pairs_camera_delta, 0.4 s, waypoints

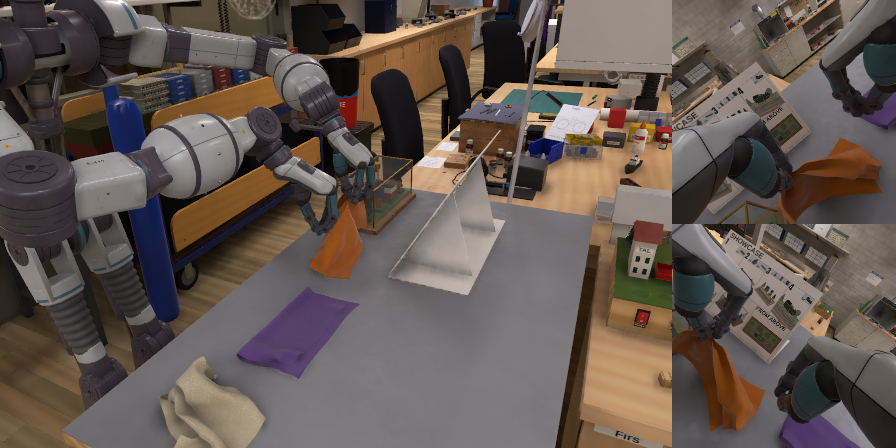R -40 1 1173, 5 88 48, 96 9 -25, 0, tips 20 51 151, 30 64 154, 6 64 153. L 46 -72 1313, 4 90 43, -80 -24 56, 0, tips 20 -45 154, 28 -64 155, 5 -65 155. Base. Camera 1506, -3 -90 -44

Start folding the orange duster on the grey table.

R: position x=-2 y=+9 z=+20 rotation rx=-0.4 ry=+0.4 rz=+0.4 grip=+11 thumb thumb_x=+1 thumb_y=-9 thumb_z=+1 index index_x=+1 index_y=+11 index_z=+0 middle middle_x=+0 middle_y=+8 middle_z=+1 | L: position x=+0 y=+0 z=+0 thumb thumb_x=+3 thumb_y=-22 thumb_z=-7 index index_x=+0 index_y=+15 index_z=-6 middle middle_x=+1 middle_y=+7 middle_z=-4
